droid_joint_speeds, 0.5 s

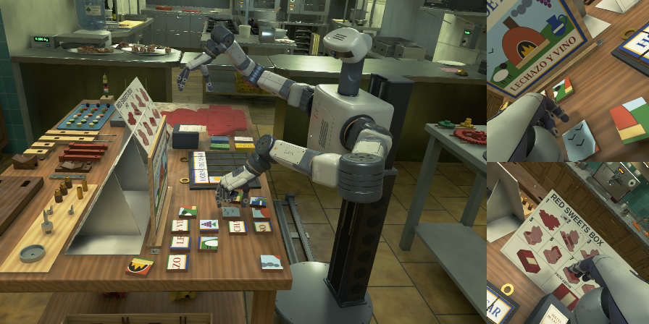R joints 97 62 -59 104 -102 97 -142, 534 -323 279, 0 0 -100, 100 0 0, 96, tips 15 -12 123, 21 106 124, 4 106 125, -13 107 122, -28 104 102. L joints 103 57 -108 131 54 -67 76, 482 175 41, 0 0 -100, -99 13 0, 41, tips 15 -8 125, 15 -85 125, 6 -44 74, -10 -40 66, -22 -39 60. Torso joints 602. Base. Camera 718 1161 667, -24 -87 -43, -97 23 6

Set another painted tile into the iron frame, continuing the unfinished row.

[0.00, 0.00, 0.00, 0.00, 0.00, 0.00, 0.00, 0.00, 0.000, 0.000, 0.000, 0.000, 0.000, 0.000, 0.000, 0.000, 0.000, 0.000, 0.000, 0.000, 0.000, 0.000, 0.000, -0.03, 0.00, -0.01, 0.00, -0.05, 0.02, 0.01, 0.57, 0.000, 0.000, 0.000, 0.000, 0.000, 0.000, 0.000, 0.000, 0.000, 0.000, 0.000, 0.000, 0.000, 0.000, 0.000, 0.000, 0.000, 0.000, 0.000]
